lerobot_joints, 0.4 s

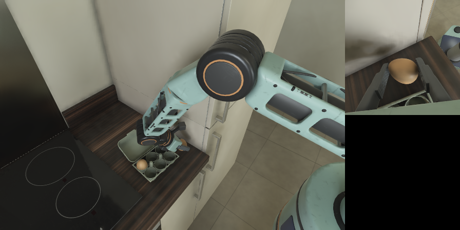R joints 33 67 -1 83 -42 60 -32, 402 -417 39, -59 -32 -74, -48 88 0, 50. Torso joints 335. Camera 496 120 705, -7 -73 -68, -100 9 0
{"j1.pos": 33.3, "j2.pos": 66.9, "j3.pos": -1.3, "j4.pos": 82.7, "j5.pos": -41.6, "j6.pos": 60.4, "j7.pos": -31.6, "grip.pos": 63, "t1.pos": 334.8}

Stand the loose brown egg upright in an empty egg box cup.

{"j1.pos": 27.3, "j2.pos": 60.0, "j3.pos": -2.3, "j4.pos": 96.1, "j5.pos": -53.9, "j6.pos": 49.7, "j7.pos": -31.5, "grip.pos": 61, "t1.pos": 334.2}
